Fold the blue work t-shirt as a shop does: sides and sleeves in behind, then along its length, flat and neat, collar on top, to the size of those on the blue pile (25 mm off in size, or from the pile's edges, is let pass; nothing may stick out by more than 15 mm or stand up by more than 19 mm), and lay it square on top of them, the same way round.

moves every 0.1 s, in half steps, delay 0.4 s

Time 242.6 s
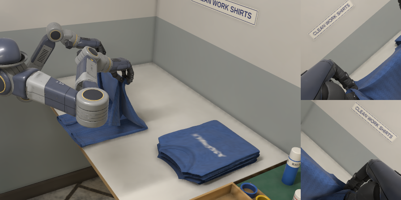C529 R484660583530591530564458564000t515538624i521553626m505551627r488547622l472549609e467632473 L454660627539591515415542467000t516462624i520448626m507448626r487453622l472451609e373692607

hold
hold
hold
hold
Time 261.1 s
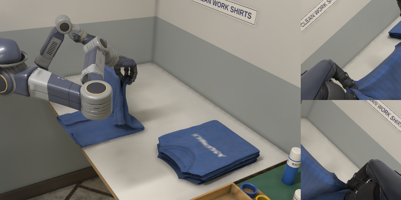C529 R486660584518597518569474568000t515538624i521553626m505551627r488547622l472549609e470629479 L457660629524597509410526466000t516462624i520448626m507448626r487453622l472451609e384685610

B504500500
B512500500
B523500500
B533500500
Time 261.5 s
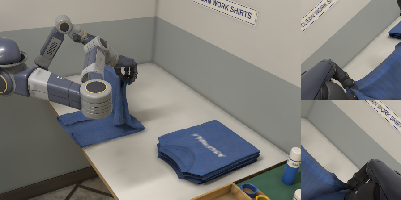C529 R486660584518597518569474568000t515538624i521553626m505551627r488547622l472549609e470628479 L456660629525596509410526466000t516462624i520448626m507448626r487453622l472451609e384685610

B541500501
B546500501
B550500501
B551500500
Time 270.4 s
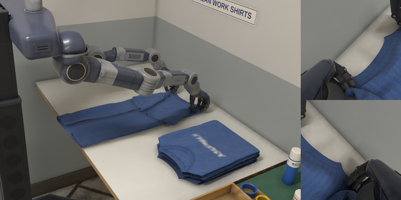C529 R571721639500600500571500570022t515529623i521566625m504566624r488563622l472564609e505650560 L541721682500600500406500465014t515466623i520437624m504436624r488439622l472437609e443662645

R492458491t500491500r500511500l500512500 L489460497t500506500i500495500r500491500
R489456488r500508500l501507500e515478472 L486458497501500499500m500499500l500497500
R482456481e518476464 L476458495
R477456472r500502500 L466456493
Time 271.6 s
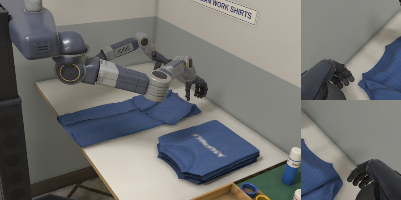C529 R563697627503600503571496570044t515517624i521576626m504576625r488577622l473579610e514641534 L527697679504600502407504465043t515482624i521424625m504424625r488423622l472421609e434675644

R467480459 L449480493500500503500
R467484459499500501500 L449484493500500503500
R467486459497500503500 L451486491
R469488461e493490463 L451488491499500501500
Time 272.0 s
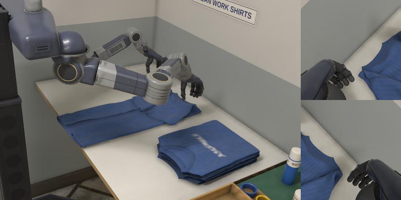C529 R556692617502600502571497570044t515517624i521576626m504576625r488577622l473579610e515638523 L516692677503600501407503464043t515482624i521424625m504424625r488423622l472421609e429680643

R471490464e493488466 L454490492498500504500
R473492465 L458492493
R475494468499500501500 L462494495
R478498474 L466496496
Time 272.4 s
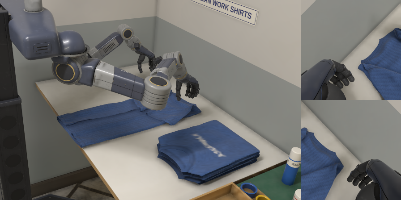C529 R549688608501600501571499570044t515517624i521576626m504576625r488577622l473579610e513637513 L506689675502600501407502464043t515482624i521424625m504424625r488423622l472421609e425684642

R486498485 L480498497
L493500498
hold
L499500501
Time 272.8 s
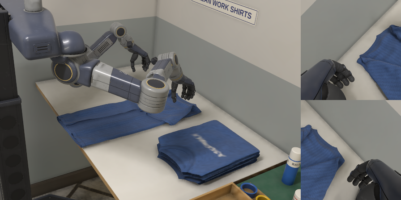C529 R544687601501600500571499570044t515517624i521576626m504576625r488577622l473579610e511636505 L497687674500600500407501464043t515482624i521424625m504424625r488423622l472421609e421687641

Rt500504500i500495500m500496500r500496500l500498500 L499498501
R496498498501496499500t500505500i500494500m500495500r500495500l500497500 L507500502499504501500
R496500498504494499500i500494500m500495500r500495500 L517504501500510503500
R497502497504492499500t500504500m500496500r500496500l500497500 L524506502500512503500
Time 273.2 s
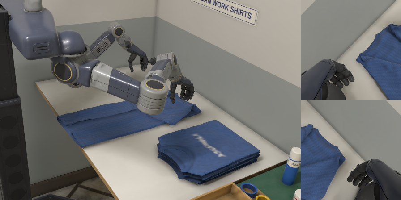C529 R543687600500600500571500570044t515517624i521576626m504576625r488577622l473579610e511636503 L496687673500600500407500464043t515482624i521424625m504424625r488423622l472421609e420688640

R497502500506490497500t500499500m500500501l500495500 L527510502498514504500
R496502498506490497500t500507499i500495499m500498500 L530512502498516504500
R496504498506490497500t500502500i500499500m500499500l500499500 L532516502500516503500
R496504498506488495500t500506499i500497499m500497499l500499500 L532518502501518504500
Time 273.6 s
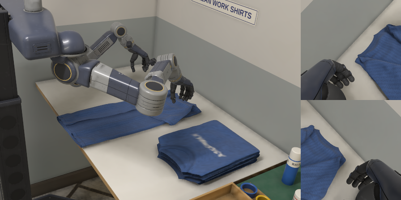C529 R543687600501600502569498572034t515522624i521570626m504571625r488572622l473576610e510637502 L499688674499600500405499469043t515482624i521424625m504424625r488423622l472421609e421687641

R496506498506488495500t500499501i500502500m500499500 L532520502500520506500
R497508497507486496500i500502500 L532522502500520506500
R496510498509486497500 L535526502498520504500
R497512497507486496500 L534528501498520504500
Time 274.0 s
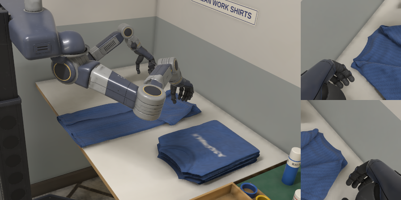C529 R543688600503600506563493578027t515526624i521567625m504569625r488570622l473572610e509639499 L506691674495600500402495480043t515482624i521424625m504424625r488423622l472421609e425683644

R496514498507486496500e490510487 L532528502500520506500
R496516498509486495500 L530528502500518506500
R496518498509484495500 L530530502500518503500
R496518498507484496500 L527532502500516503500
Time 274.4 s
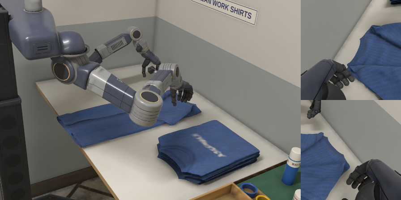C529 R543690599505599512554487583029t515525625i521569625m504569625r488570622l473571610e506643496 L513697675490599500401490496043t515482624i521424625m504424625r488423622l472421609e430678646

R497518497509484495500 L524532502500512503500
R496520498510484496500 L520532501501510501500
R496522498510486496500 L517530501501510501500
R497522500507486496500 L514528500501510501500
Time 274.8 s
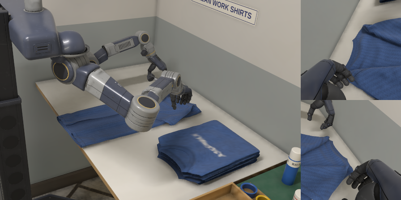C529 R543694599507598519544480588029t515525625i521569625m504569625r488570622l473571610e503646493 L521704676486599501402486510043t515482624i521424625m504424625r488423622l472421609e435671649

R497522500507484496500e489528502 L511524500500508500500
R497520500509484495500 L506520500500504500500
R499520499509486495500 L501518499
R496522498507486496500 L500518494
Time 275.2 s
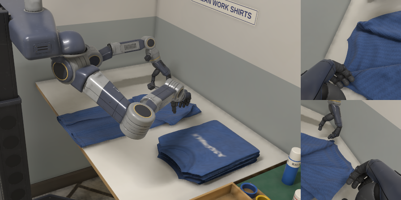C529 R542699599507596526533473591029t515525625i521569625m504569625r488570622l473571610e500652491 L525711676483599503403483518043t515482624i521424625m504424625r488423622l472421609e439665650

R494524500509486497500 L500516492
R496524501510488496500 L502512490
R496526504509488497500 L505508487
R496528504509488497500 L509502480
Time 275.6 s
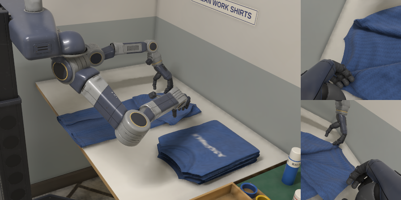C529 R543704599507594533522466592029t515525625i521569625m504569625r488570622l473571610e497659491 L527716676483598504404482521043t515482624i521424625m504424625r488423622l472421609e442662650

R494528505508490500500e489526521 L512500475
R496526504507492499500 L514500474
R496524504506492497500 L511498473
R493522504507492499500 L508498473
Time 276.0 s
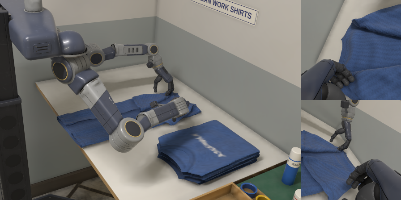C529 R542710600505592540512460591029t515525625i521569625m504569625r488570622l473571610e492668494 L529719673483598503404482521043t515482624i521424625m504424625r488423622l472421609e442662649

R494518503506494500500 L506498478
R497512503503496500500 L502494482
R498504504 L499488484
R498502504501500499500 L496482490
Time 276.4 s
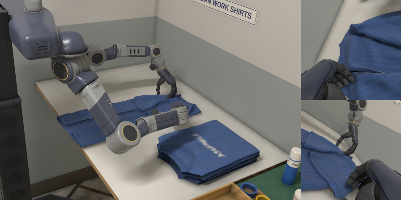C529 R541716601503589545506455589029t515525625i521569625m504569625r488570622l473571610e489674498 L532719668483598504404483521043t515482624i521424625m504424625r488423622l472421609e444660646

R496502504 L495476494
R496502504503500500500 L493476496
R497502506503500500500 L493478498
R498502507503500500500 L486474508500494497500
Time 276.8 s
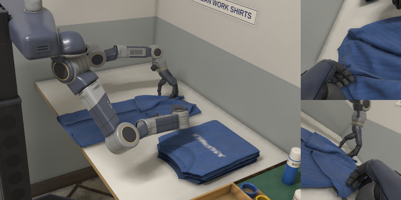C529 R541718602501588547503453588029t515525625i521569625m504569625r488570622l473571610e488677501 L533717664483598504404483521043t515482624i521424625m504424625r488423622l472421609e445661644

R497502508503500500500 L477470519499486493500
R494502508t499499500 L471466527499482490500
R494500508501500499500 L467462532499478490500
R497500508 L461458537499476490500
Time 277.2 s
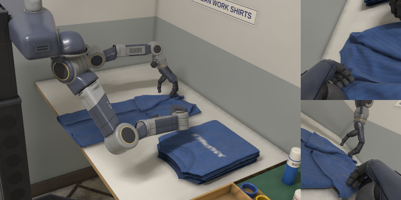C529 R541719603502587549503451587028t515525625i521569625m504569625r488570622l473571610e487678502 L533712663483599504404483520043t515482624i521424625m504424625r488423622l472421609e444662644

R498500510501500499500t500498500 L459458538499476490500
R497502508503500500500 L455458537497476491500
R497502508503500500500t500498500 L451458535499476493500
R497500508 L445460527502478496500
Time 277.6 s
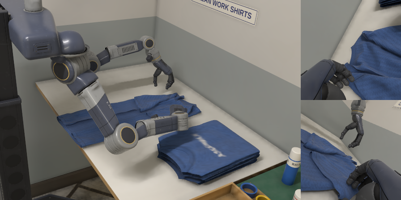C529 R540719605502586551503449586028t515526624i521569625m504569625r488570622l473571610e487679503 L527705669490600501401490506043t515482624i521424625m504424625r488423622l472421609e438670645

R497500508501500499500t500497500 L441464522500480497500
R498502507 L440468515500482497500
R498502507t500497501 L440472512500482497500
R497500506503500500500 L446476507501484499500
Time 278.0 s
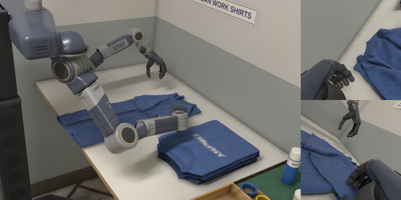C529 R540719606502586552503448585028t515526624i521569625m504569625r488570622l473571610e487679504 L517695677497600500401497487043t515482624i521424625m504424625r488423622l472421609e431677646

R497500506 L456482506500488500500
L474490502500494500500
L490498501
hold
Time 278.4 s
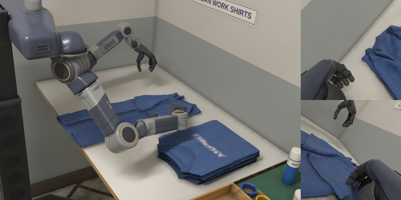C529 R541719608502585552503448585029t515525624i521569625m504569625r488570622l473571610e488679505 L504689680500600500404500473043t515482624i521424625m504424625r488423622l472421609e425682645

hold
R497500500t500503500i500496500m500495500r500496500l500496500 L510502499500504500500
Rt500504500r500495500 L520506498500506500500
R499500499t500505500i500495500m500495500r500495500l500495500 L526508498500508500500
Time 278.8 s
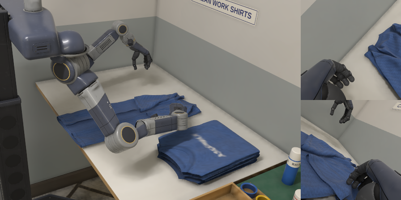C529 R541719608502585553503447585029t515525624i521569625m504569625r488570622l473571610e488680506 L500687680500600500405500469043t515482624i521424625m504424625r488423622l472421609e423684644

Rt500505500i500495500m500494500r500495500l500494500 L528510498500510500500
R497498497t500504500i500495500m500495500r500495500l500494500 L533512497499510499500
R497500494t500504500i500495500m500494500r500495500l500494500 L534516495500512500500
R497500494t500505500i500495500m500494500r500495500l500494500 L534518495501512499500
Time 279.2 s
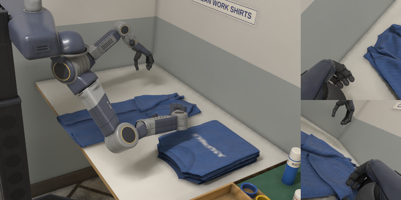C529 R540719608502585553503447585022t515528624i521565625m504564626r488566622l473568610e487680506 L503688680500600500404500472043t515482624i521424625m504424625r488423622l472421609e424683645

R497500494t500505500i500495500m500494500r500495500l500494500e504496496 L536520494500512497500
R497502494t500505500i500495500m500494500r500495500l500494499 L536522494499514499500
R497502494t500505500i500494500m500494500r500495500l500494499 L534522493500514500500
R497502494t500505500i500494500m500494500r500495500l500494500 L533526491501514499500
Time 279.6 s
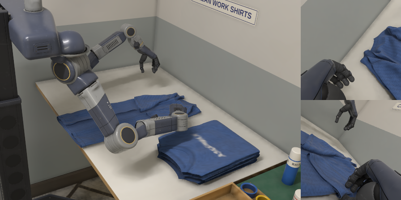C529 R540719608502585553503447585011t515533624i521560625m504558626r488560622l472561610e487680505 L511692680499600500402499481043t515482624i521424625m504424625r488423622l472421609e427681646

Rt500506499i500494499m500494499r500495500l500495500 L533528491501514499500
R499502496t500508499i500493498r500494500 L531528490500514500500
R497502494t500508499 L530528488500514497500
Rt500511496i499492497m500497498 L529532487500512497500
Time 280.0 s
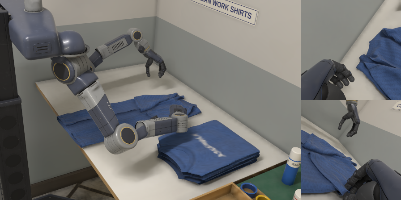C529 R540720606502585553503447585001t515537625i521555626m504551626r487554622l472553609e487680504 L519697679500600500400500491043t515482624i521424625m504424625r488423622l472421609e430678647

Rt502525489i498484493m501494496 L529534487500510497500
R499500499t505537479i497476489m501490494 L526534487500510497500
Rt506539478i496475488m501490495 L522534488500510497500
L516532491500510497500
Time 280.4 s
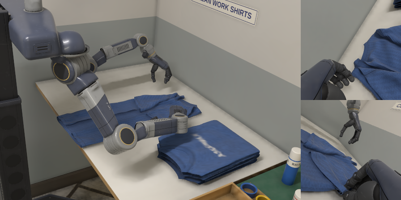C529 R541720605502585553503447585000t515540626i522554627m504547626r487548622l472549609e486680504 L526704676500600500400500501043t515482624i521424625m504424625r488423622l472421609e433674647

Ri496474488m500491495 L510532493500508497500
L506530497
L501530499500502500500
L499528499
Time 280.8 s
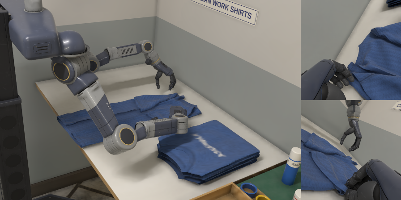C529 R541721605502585553503447585000t515545623i522554627m505545624r487547622l472549609e486680504 L532712674501600500400501509043t515482624i521424625m504424625r488423622l472421609e436671647

L499524499
L497514503
Rt506533480 L494502505
R497500500 L493502510
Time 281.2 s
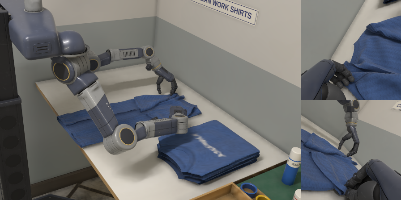C529 R541721605502585553503447585000t514546623i522554627m504544624r487547622l472549609e486680504 L534719673501600500401501513043t515482624i521424625m504424625r488423622l472421609e438670646

L493502510
L493502513
L491502514
L491500514i499500500
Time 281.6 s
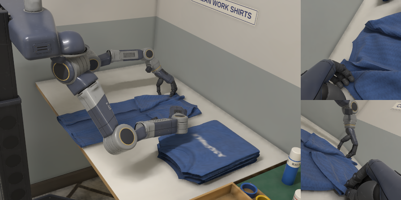C529 R541721605502585553503447585000t514547623i523554627m504544624r487547622l472549609e486680504 L534721674502600500401502513043t515482624i521424625m504424625r488423622l472421609e438669647

L491502514
L491502514
L491500514
L490502512m500499499
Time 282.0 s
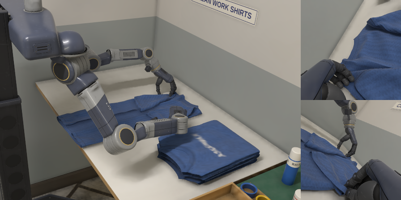C529 R540721605502585553503447585000t514547623i523554627m504544624r487547622l472549609e486680504 L533721676502600500401502513043t515482624i521424625m504424625r488423622l472421609e438669648

L490502512
L491502514i500501501m500499500
L491502514
L491502511
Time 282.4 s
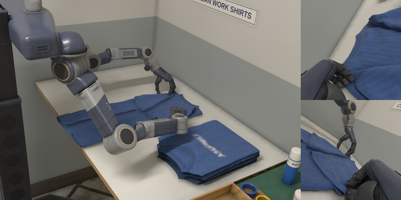C529 R540721605502585553503447585000t514547623i523554627m504544624r487547622l472549609e486680504 L532721679502600500401502513043t515483624i521423625m504424625r488423622l472421609e438668649

L491502511
R499494501497500500500 L493502510
R497492503 L494500508i500502499
R497488503494498500500 L493488507
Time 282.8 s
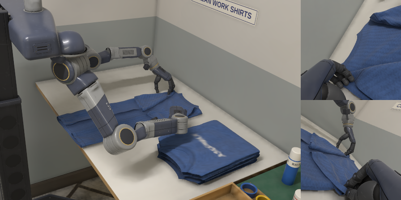C529 R540721605502585553503447585000t514547623i523553627m504544624r487547622l472549609e486680504 L531721681502600500401502513044t515483624i521423626m504423625r488423622l472421609e437668650

R497486503494498500500 L493472504
R497484503494498500500 L493460501m500501500
R497484503494498500500 L490454501500498500500i500499500
R497482506492498500500 L483452502500490500500
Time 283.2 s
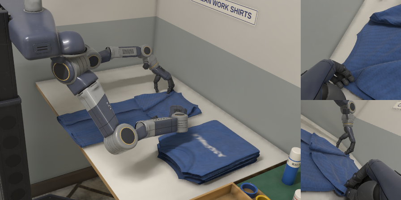C529 R540720605502586552503448585000t514547623i523554627m504544624r487547622l472549609e487679504 L531720683502600500401502513044t515483624i521424626m504423625r488423622l472421609e437667651

R497482506492498500500 L474454505499484499500
R497482506492498500500 L464454506500480497500
R497480506493498501500 L456454506501480499500
R498480507493498501500 L447456505500478500500
